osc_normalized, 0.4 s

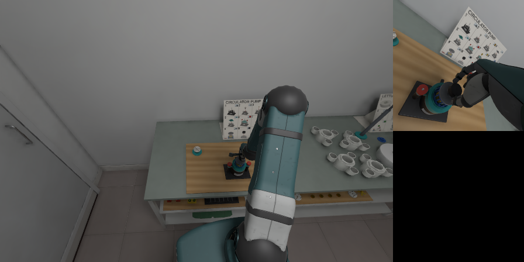R 507 -198 934, 0 0 -100, 90 -43 0, 16, tips 5 25 125, 25 69 125, 6 44 77. Camera 18 159 1739, 67 -12 -73, -18 -98 0

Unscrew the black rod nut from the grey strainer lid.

[0.000, 0.001, 0.000, 0.000, 0.000, 0.001, 1.00, 0.022, 0.126, -0.024, 0.003, -0.120, -0.024, 0.000, 0.000, 0.000]
